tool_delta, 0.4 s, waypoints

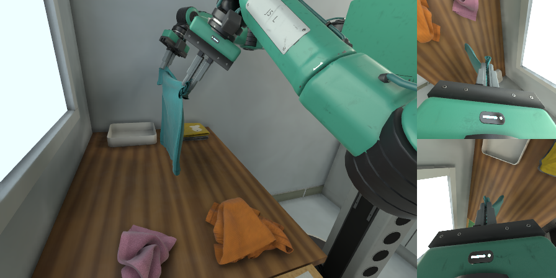R -168 76 828, -38 87 -31, 59 49 65, 3. L -38 73 467, -49 87 7, -86 -50 13, 4. Base. Camera 1227, 3 41 91, 100 -8 0

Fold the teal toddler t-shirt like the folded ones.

R502496503500500500497 L502503503500500500497 B500500500
